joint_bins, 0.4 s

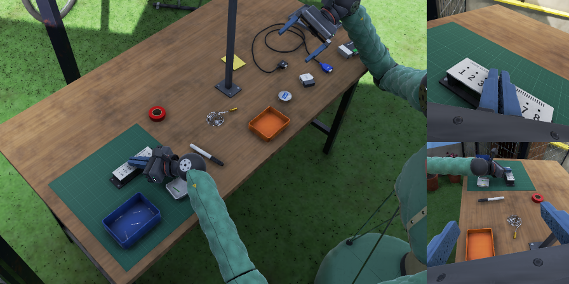R joints -11 48 54 141 -83 77 -27, 474 -465 1055, 74 55 -39, 67 -68 31, 110. L joints 58 11 -67 85 -3 -54 -118, 972 -176 812, 91 -28 -29, -29 -96 0, 3. Torso joints 527. Camera 711 570 1906, 1 -61 -80, -100 -3 1

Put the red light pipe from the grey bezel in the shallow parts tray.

128 128 128 128 128 128 128 255 128 128 128 128 129 128 128 8 128
